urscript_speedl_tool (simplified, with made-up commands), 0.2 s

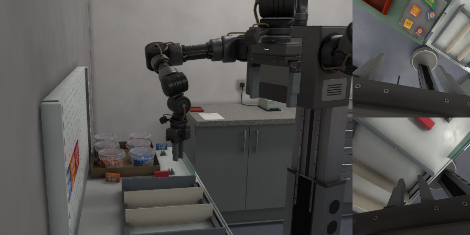R 11 470 1361, 0 100 0, 52 0 86, 28. L 216 139 815, 0 100 0, -47 0 88, 110. Base. Camera 610, 0 22 97, 100 -1 0

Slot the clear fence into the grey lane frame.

right: speedl(in_tool([0.103, 0.210, 0.000, -0.01, 0.00, 0.54]), a=5)
right: rq_move(190)
left: speedl(in_tool([0.000, 0.000, 0.000, 0.00, 0.00, 0.00]), a=5)
left: rq_move(0)
set_base([0.000, 0.000, 0.00])
